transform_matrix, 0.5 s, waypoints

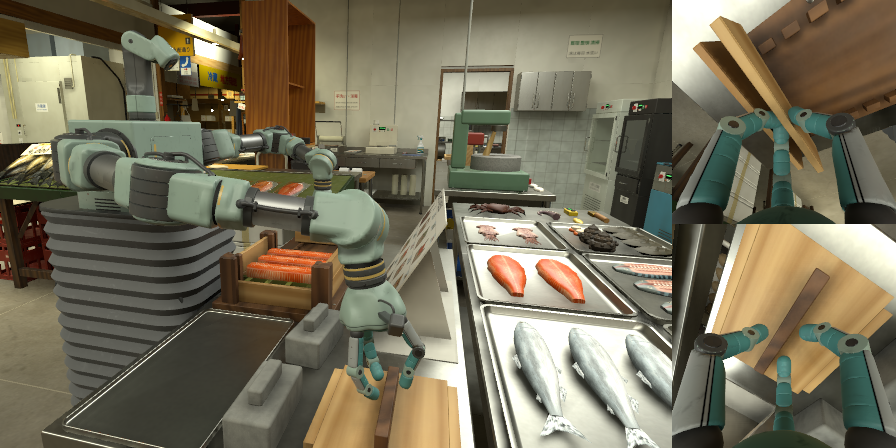R 694 -376 66, 22 -6 -97, -98 0 -22, 40, tips 0 -28 147, 24 14 147, -24 14 147. L 378 421 65, 0 0 -100, 0 -100 0, 4, tips 0 13 145, 5 -7 143, -5 -7 143. Base. Camera 743 -902 427, -23 94 -24, 97 24 1
right matrix: -0.009 -0.975 0.220 0.694 -0.998 -0.003 -0.056 -0.376 0.055 -0.220 -0.974 0.066; gripper: 0.040; thumb: 0.000 -0.028 0.147; index: 0.024 0.014 0.147; middle: -0.024 0.014 0.147
left matrix: 1.000 -0.004 0.002 0.378 -0.004 -1.000 0.004 0.421 0.002 -0.004 -1.000 0.065; gripper: 0.004; thumb: 0.000 0.013 0.145; index: 0.005 -0.007 0.143; middle: -0.005 -0.007 0.143
base: 0.000 0.000 0.000

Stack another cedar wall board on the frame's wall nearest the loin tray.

right matrix: -0.009 -0.975 0.221 0.694 -0.999 -0.003 -0.054 -0.376 0.053 -0.221 -0.974 0.066; index: 0.025 0.014 0.147; middle: -0.025 0.014 0.147
left matrix: 1.000 -0.004 -0.008 0.380 -0.004 -1.000 0.000 0.368 -0.008 0.000 -1.000 0.162; gripper: 0.015; thumb: 0.000 -0.011 0.130; index: -0.015 0.009 0.124; middle: 0.016 0.009 0.124
